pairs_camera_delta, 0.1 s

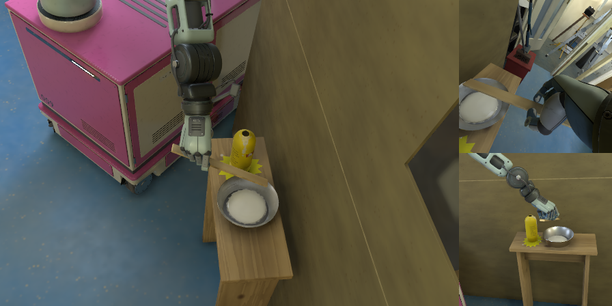R -50 19 978, 6 61 79, -7 79 -61, 8, tips 15 24 91, 15 52 92, 5 38 52, -9 35 47, -18 35 43. Camera 1496, 9 -61 -79

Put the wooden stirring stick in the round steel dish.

position x=-6 y=+32 z=+28 rotation rx=-0.1 ry=+0.1 rz=+0.8 grip=-8 thumb thumb_x=+0 thumb_y=+4 thumb_z=-2 index index_x=+1 index_y=-7 index_z=-3 middle middle_x=+0 middle_y=+0 middle_z=+1 ring ring_x=+0 ring_y=+0 ring_z=+0 little little_x=+1 little_y=-1 little_z=+1
